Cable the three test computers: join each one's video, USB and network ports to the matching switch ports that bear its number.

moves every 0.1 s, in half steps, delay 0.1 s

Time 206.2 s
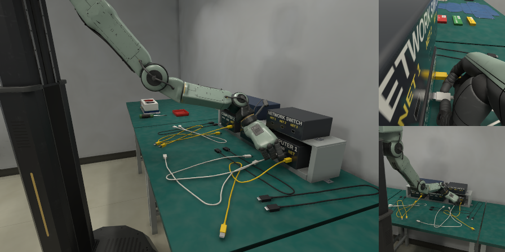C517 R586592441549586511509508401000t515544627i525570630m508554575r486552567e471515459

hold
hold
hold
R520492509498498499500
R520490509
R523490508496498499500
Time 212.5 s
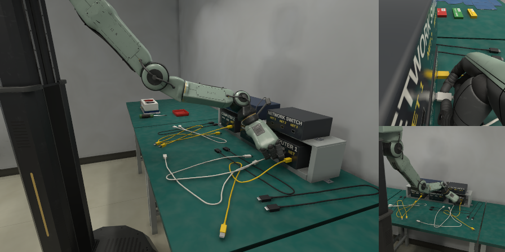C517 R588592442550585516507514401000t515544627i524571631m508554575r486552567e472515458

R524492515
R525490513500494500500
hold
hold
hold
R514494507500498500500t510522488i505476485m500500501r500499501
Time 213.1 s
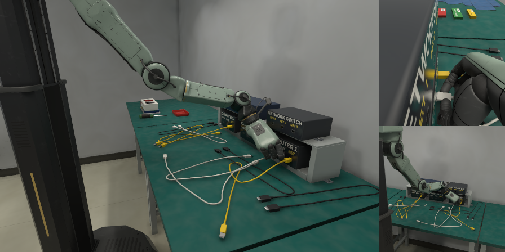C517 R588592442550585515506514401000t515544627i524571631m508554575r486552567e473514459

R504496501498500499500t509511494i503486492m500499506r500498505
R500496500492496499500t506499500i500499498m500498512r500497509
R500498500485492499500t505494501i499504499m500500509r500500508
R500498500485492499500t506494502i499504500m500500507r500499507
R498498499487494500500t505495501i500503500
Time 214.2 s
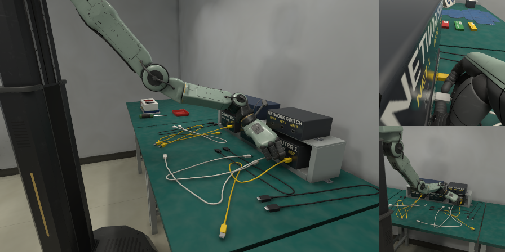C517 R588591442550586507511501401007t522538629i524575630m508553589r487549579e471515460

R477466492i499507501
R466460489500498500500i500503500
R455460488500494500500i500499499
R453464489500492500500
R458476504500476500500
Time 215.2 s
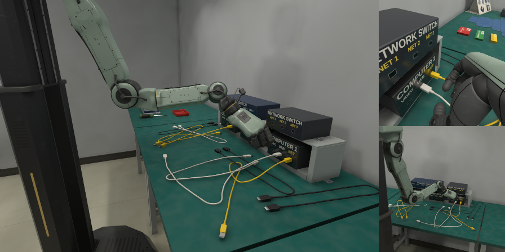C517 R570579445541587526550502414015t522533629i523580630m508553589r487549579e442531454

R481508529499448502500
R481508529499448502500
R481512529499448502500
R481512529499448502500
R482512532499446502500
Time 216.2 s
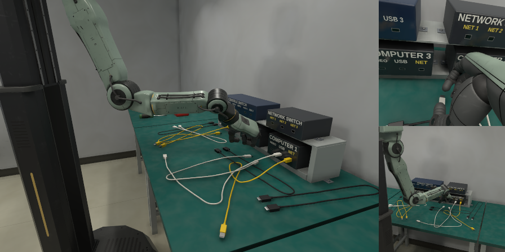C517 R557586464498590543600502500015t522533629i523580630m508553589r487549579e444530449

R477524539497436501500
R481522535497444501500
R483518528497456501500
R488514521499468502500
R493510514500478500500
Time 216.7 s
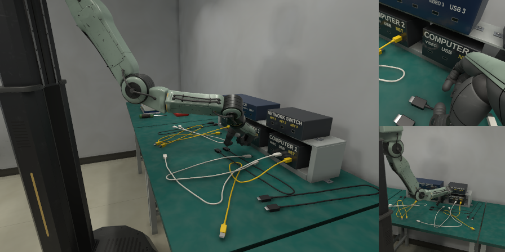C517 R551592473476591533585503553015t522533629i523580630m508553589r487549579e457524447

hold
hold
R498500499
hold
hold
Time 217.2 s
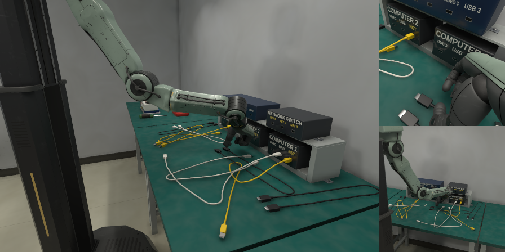C517 R550593475473591530579503561015t522533629i523580630m508553589r487549579e461522447

R495506507500496500500
R489512513500494500500
R484520522498490499500
R480528525498488499500
R485530518500492500500
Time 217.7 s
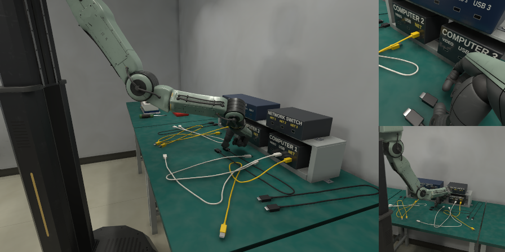C517 R547596478472592529576503564015t522533629i523580630m508553589r487549579e461522448

R492528510500496500500
R497524503
R498518499
hold
Ri500500501
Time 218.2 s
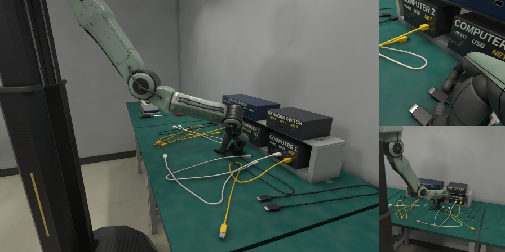C517 R545603481471592527574504568014t522533629i523580630m508553589r487549579e462521449

hold
hold
Rt500503500i500498501
Rt500505500i500496501
R497506501
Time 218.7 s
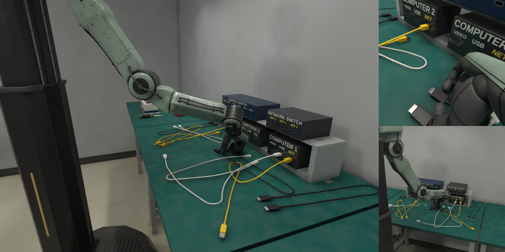C517 R545603480471592527574503568014t523533629i523580630m508553589r487549579e462521449

Ri501495500
Ri501495500
Rt500497500i499500500
Rt501507496i501492496m500500499r500500498
Rt502517491i503483491m500500496r500500496
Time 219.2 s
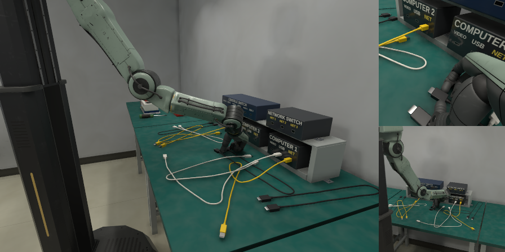C517 R545603481471592527574503567008t522536629i524575630m508553589r487549579e462521449

Rt503525487i505477487
Rm500500496r500500497
Rt503524487i505477487m500500496r500500497
Rt503525487m500500496r500500497
Rm500500496r500501497
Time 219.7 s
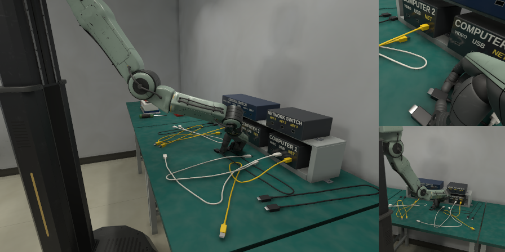C517 R545603481471592527574503568005t523539628i524573629m508553583r487549574e462521449

Rm500500496r500501497
hold
Rm500501497r500501497
hold
hold
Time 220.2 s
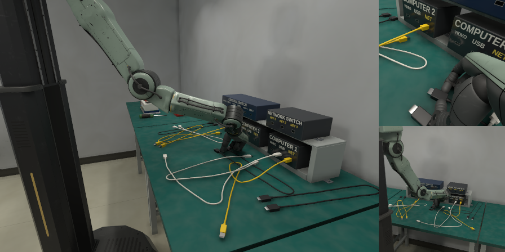C517 R545603481471592527574503568005t523539628i524573630m508553577r487550570e462521449

R496486499t502521488i504479488m500501499r500501499
R490470498t502519490i504481490
R465472496498498499500t502517491i503483490
R437480492498496499500t502515492i502485491
R420488492498496499500t502514493i503485492
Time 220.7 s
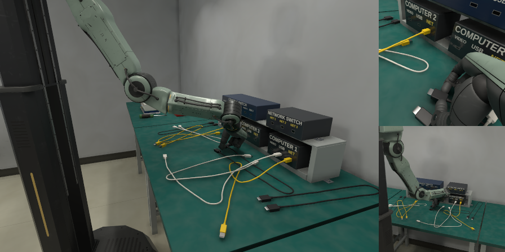C517 R542598480471592526573504568006t522539628i524573630m508555576r487551568e456525449

R416494491499494497500i503486492
R416500491498494499500
R416500491498494499500t502513494i503486493
R416498491498496499500
R417500493498496499500i502487493
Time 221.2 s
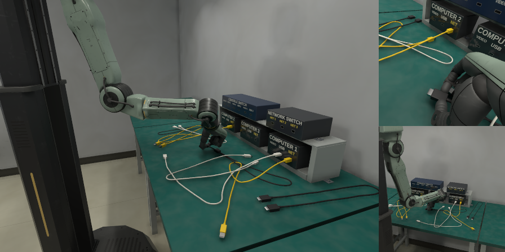C517 R519596477472593523570503571006t522539628i525573630m508555576r487551568e432533451

R432508494498494499500
R451520495
R474526497t502511495i501488494
R492528499t502507497i501492496r500501499
R500518500t502504498i501495497
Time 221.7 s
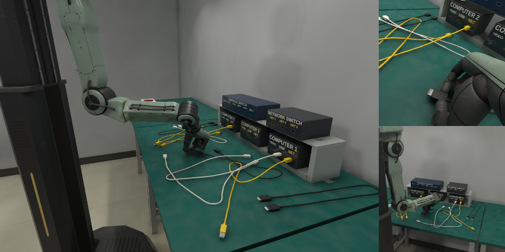C517 R503600476473594521568503573006t522539628i524573630m508555576r487551568e417536453

hold
Rt501505498
hold
hold
Rt500503499i500497499
Rt500501500i500499500
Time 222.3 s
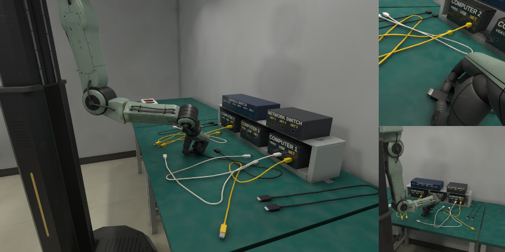C517 R503602476472594521568504573006t523538628i524573630m508555576r487552567e418536453

Rt500499500i500501500
hold
Rt500499500
Rt501499500i500501500
Rt501495501i500504500
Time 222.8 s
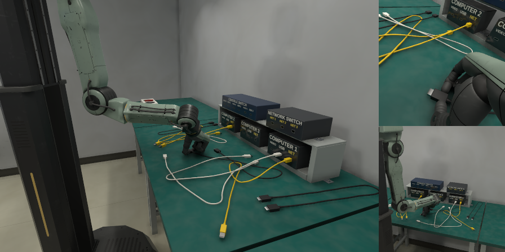C517 R503602476472594521568504573009t522537628i524574630m508555576r487552567e418536453

Rt500494500i499506500m500499505r500498505
Rt499497500m500498509r500498506
Rm500498509r500499506
Rm500500507r500499506
Rm500500505r500499506
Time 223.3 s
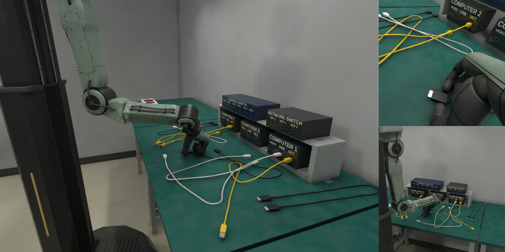C517 R503602476472594521568504573016t522532628i523580630m508552584r487550573e418536453

Rr500498505
hold
hold
R500478500
R501458498
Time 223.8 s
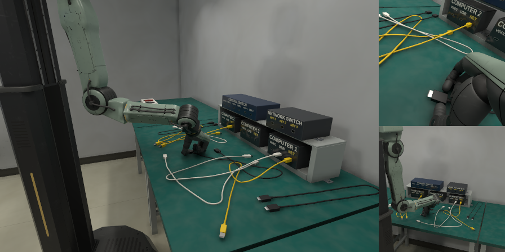C517 R503602476472594521568504573015t522532628i523581630m508552589r487548579e418536453

R501458498
R500468500500498500500
R500482500
hold
hold
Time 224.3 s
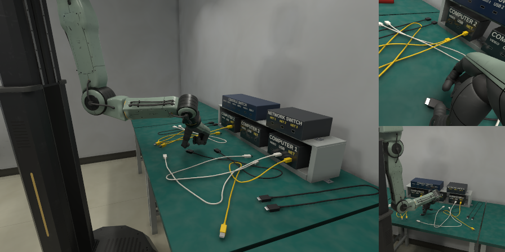C517 R503593475473594521568504573015t522532628i523581630m508552589r487548579e417536453

hold
R500490500e500490500
R500474500e500474500
R500462500e500462500
R500462500e500458500
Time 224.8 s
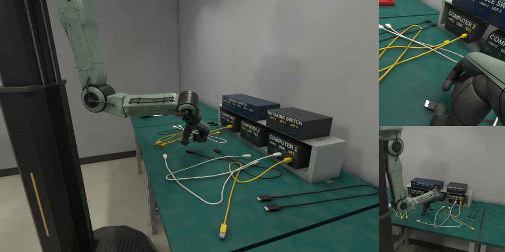C517 R503589475473594521568504573015t522532628i523581630m508552589r487548579e417533453

R499470502e500466500
hold
R500498500
hold
hold
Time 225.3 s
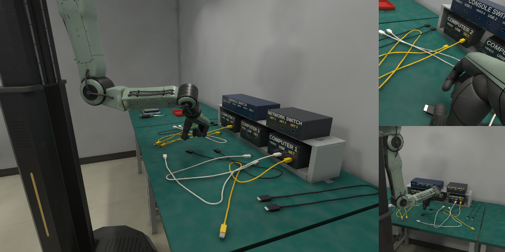C517 R503584475473594521568504573015t522532628i523581630m508552589r487548579e417526453

hold
R490500509502488501500
R480500518501476503500
R471500528501462503500
R462502535503450503500
R458506540502446505500
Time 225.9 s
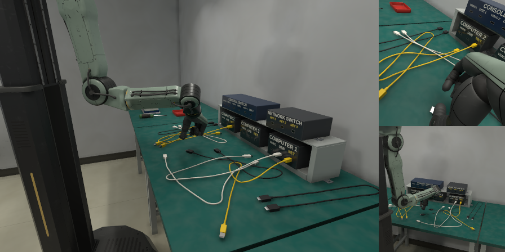C517 R499584479469594516554504584015t522532628i523581630m508552589r487548579e420526453

R457510542502446507500
R455514541502444507500
R456516539502444505500
R456520539501446504500
R458522540500448506500
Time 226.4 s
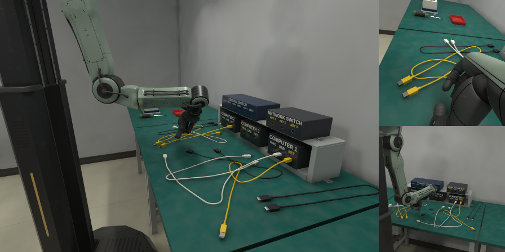C517 R486587489460592498503504600015t522532628i523581630m508552589r487548579e428525455

R462520535500454506500
R469518527501462504500
R475514521501472503500
R484510515499480502500
hold
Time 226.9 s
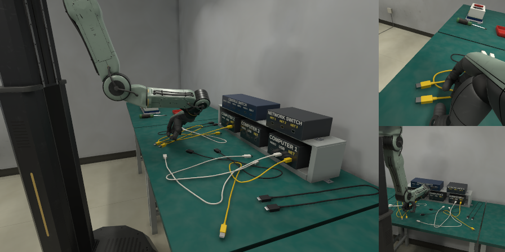C517 R477592497461590481463504593015t522532628i523581630m508552589r487548579e434524460

R497502501
hold
hold
R492506497t500501500i500498500
R484512492i500499500
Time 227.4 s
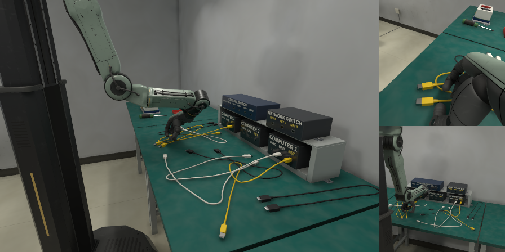C517 R476593498461590479459504591015t522532628i523581630m508552589r487548579e434524461

R476520489502498501500t501506498i501495498m500500498r500500498
R473526488t500502500i500498500m499500501r500500501
R478530490t500503499i500497499m499500500r500501500
R488530493t500507498i501493498m500500497r500501497
R496524499501500498500t500498501i500501501m500500501r500500501
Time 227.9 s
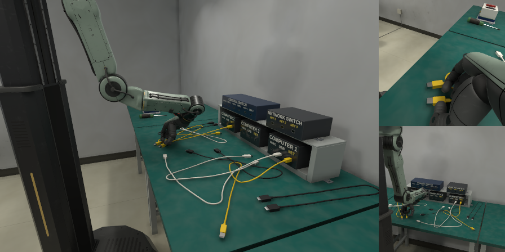C517 R470599495461590479459503591010t522536628i523577630m508552589r487548579e430525460

R500516500t500497502r500499502
R500508500
hold
hold
Rt500502500i500498501
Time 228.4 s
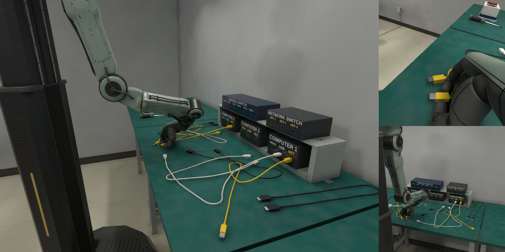C517 R469603495462590480459503591008t523536628i524576629m508552590r487548580e430525460

Rt500504500i500497501
Ri500496501
Ri500496501
Rt500502501i500496501
Rt500498500i499500500
Rt501508496i502490496m500500498r500501498
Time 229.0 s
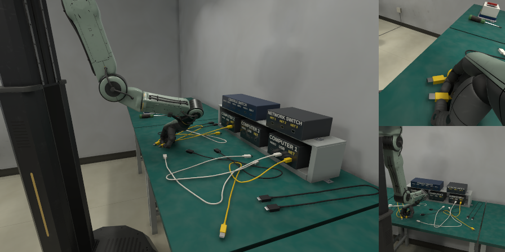C517 R469603495462590480459502591003t523540629i524572630m508552590r487548580e430525460

Rt502519490i504481490m500500496r500500496
Rt503525485i505476485
Rm500500496r500500496
Rt503525485i505477485m500500496r500500497
Rm500500496r500500497
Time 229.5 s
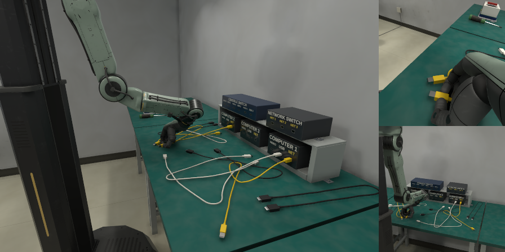C517 R469603495462590480459503591001t523541628i525570629m508552585r487548576e430525460

Rm500500496r500501497
hold
Ri505476485m500500496r500501497
hold
Rm500501497r500501497
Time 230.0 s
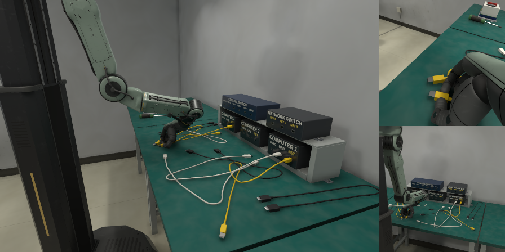C517 R469603495462590480459503591000t524542628i525570630m508552579r487549571e430525460

hold
hold
R504482501t502523486i505478486m500501499r500501499
R509458499498506499500t502521487i504479487
R525446490500530500500t501518490i504483490r500501499
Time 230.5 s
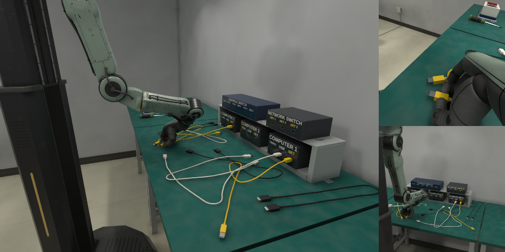C517 R470601495462590480459503591001t524542628i524570630m508554576r487551568e430525459

R539446480501556503500t501516491i503485491
R550458474501570503500t501517490i503483490
R556472474500574500500t502519490i504482489
R558480475500576500500t502518490
R560484477500576500500
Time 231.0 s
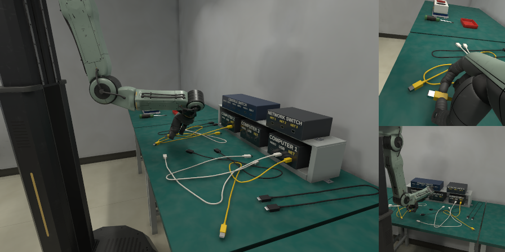C517 R481589491456590501508502600001t523542628i527569631m508554575r487552567e423526455

R561488478500576500500i503483489
R563488478500576500500
R563488478501576498500
R565492479501576498500
R567494480501576498500t502517491
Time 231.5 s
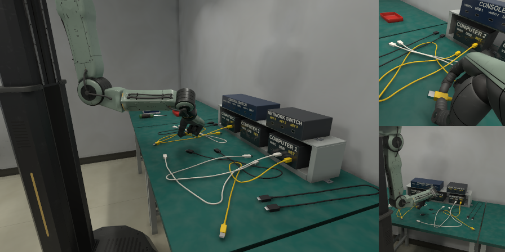C517 R498585487468590531572502570001t523542628i526569631m508554575r487552567e413527454

R566494482499574497500
R559496485499568497500
R556496486499562497500
R552498487499558497500
R547498489499552497500
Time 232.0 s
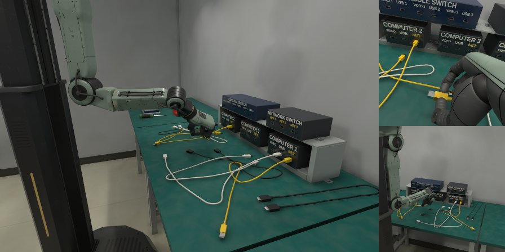C517 R516584482493590544599502511001t523542628i526569631m508554575r487552567e405527454

R541500492499546497500
R541500492499544497500
R541502492501542498500
R543502494501542498500
R541502494498542499500
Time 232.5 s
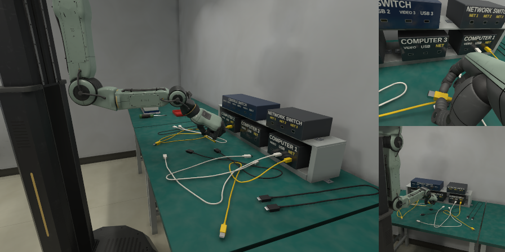C517 R529584480513589543594502467001t523542628i526569631m508554575r487552567e406527454

R541502494498542499500
R544502495498544499500
R546504496498544499500
R547506494500544500500
R553510494500550500500
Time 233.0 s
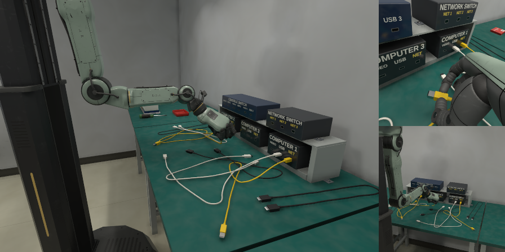C517 R542585478530590533573501432001t523542628i526569631m508554575r487552567e417526456

R562512495498554499500
R565514498498552499500
R563516502500540500500
R559516507500528500500
R546514508499516502500
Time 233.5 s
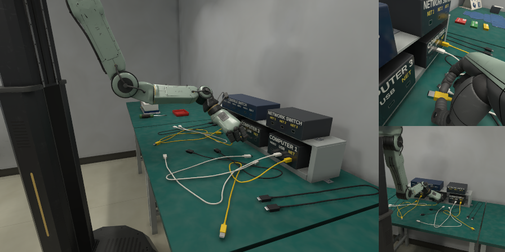C517 R559589476542589517536501407001t523542628i526569631m508554575r487552567e441521466

R533512508
R517508506500500500500t503517491
hold
Rt503516492i501484490
Rt502511495i500488493
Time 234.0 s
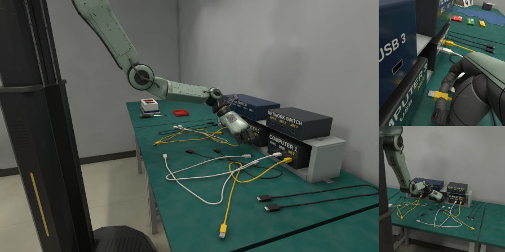C517 R567592478542590514529501404001t524542628i526569631m508554575r487552567e453516470

R500500500t502507497i499492495m500500499r500501499
R506502502498504499500t501507497
R511502504497510497500i501493496r499500500
R511500504499510497500m500500501r500499501
R508500503499506497500
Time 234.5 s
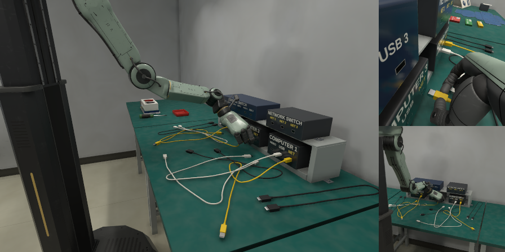C517 R568592478544589511526499403001t525541629i525569630m508554575r486552566e456514472

R506500502
R508498503
R511498504
R511500504
R509500503
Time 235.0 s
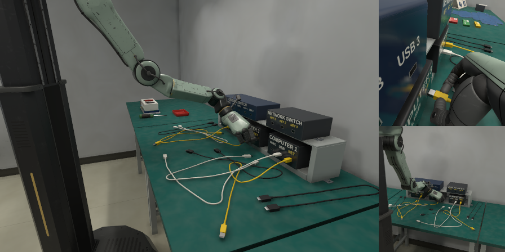C517 R571592479545589509523498403001t525541629i524569630m508554576r486552567e460512474

R508498503500500500500t501509496i502491495
R508498503t501511495i502489494
Rt501513494i502488493
Rt502515493i503486492
Rt502517492i503484491
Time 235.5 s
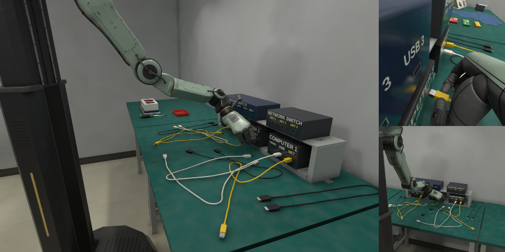C517 R571592479545589509523498403001t524541628i524569630m508554576r486552567e461511474

Rt502518491i503484490
R504498501t502517491
R494500498i499483489
R487502495
R481502493t503515492i500484490
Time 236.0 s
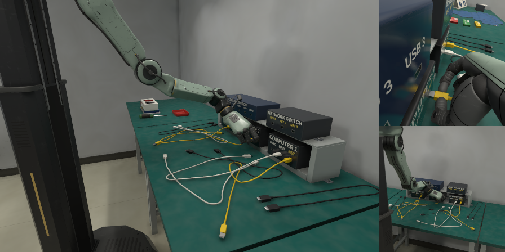C517 R571592479545589509523499403000t524542628i528569630m508554576r486552567e460511474

R485498494t503511495i500488493m500500499
R489500496t502507497i502493496r500501499
hold
Ri501493496
Rm500500501r500500501
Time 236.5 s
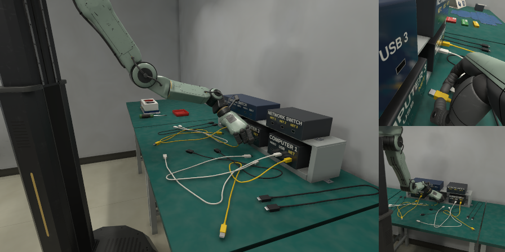C517 R568592478545589509523498403001t525541629i525569630m508554575r486552566e456514472

hold
hold
R502498501498494499500
R505498504498486499500
R507498505498486499500
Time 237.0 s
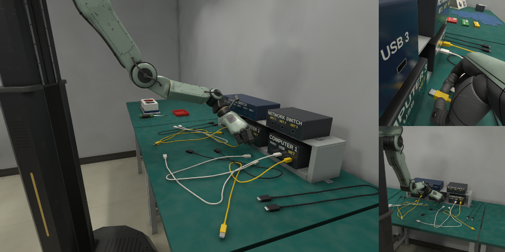C517 R568592478545589510525498403001t525541629i524569630m508554576r486552567e456514472

R506498502500490500500
R508498503
R509500503
R511500504
R509500503
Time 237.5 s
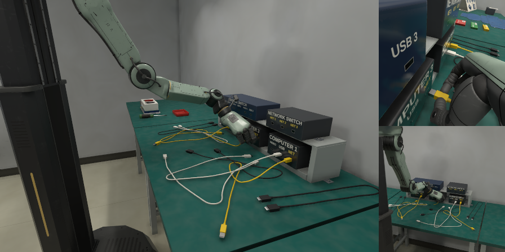C517 R570592479544589513532498405001t525541629i524569630m508554576r486552567e456514471

R508500503500504500500
R506498500500510500500
Rt500509496i502491496r500499500
R504500501500504500500t501511494i502489494
Rt501513494i502488493
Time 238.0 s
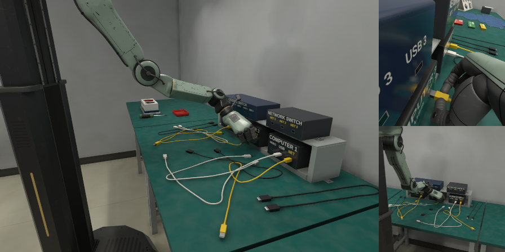C517 R571592480544589511528498404001t524541628i524569630m508554576r486552567e459512473

Rt502515493i503486492
R503498499t502519490i504483489
R504498499t503524486i505478485
R506498502t503525485i505477484
R509498503t503526485i505476484
